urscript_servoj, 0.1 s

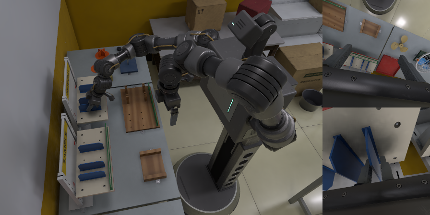R joints 65 42 -72 74 -56 -33 114, 690 -381 190, 50 -7 -86, 14 99 0, 20. L joints 148 5 -113 113 -49 47 -157, 386 32 552, 0 0 -100, 0 100 0, 110. Torso joints 887. Base. Camera 612 548 1287, -22 -57 -79, -94 33 3
servoj([1.1373, 0.7338, -1.2569, 1.2975, -0.9848, -0.5847, 1.9878]) # right
rq_move(209) # right
servoj([2.5901, 0.0919, -1.9758, 1.9658, -0.8491, 0.8202, -2.7381]) # left
rq_move(0) # left
set_torso([0.887])
set_base([0.000, 0.000, 0.0000])

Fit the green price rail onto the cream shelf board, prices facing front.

servoj([1.1341, 0.7398, -1.2550, 1.3132, -0.9888, -0.5899, 1.9968]) # right
set_base([0.000, 0.000, 0.0002])
